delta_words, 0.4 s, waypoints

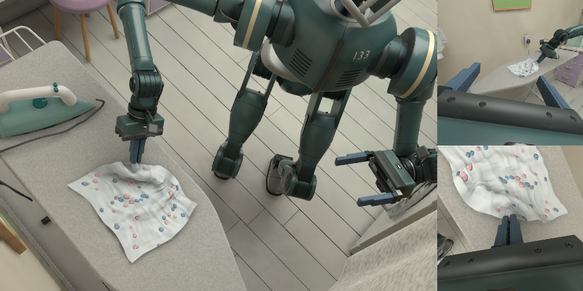R -57 1023 482, -8 85 -53, -84 -35 -43, 3. L 429 825 368, -98 7 -19, -16 33 93, 110. Camera 1857, 14 88 46, 99 -16 0

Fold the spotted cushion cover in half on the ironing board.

R right 5 up 5 near 35 tipaway 9 ccw 9 tipleft 13 open 3 L right 0
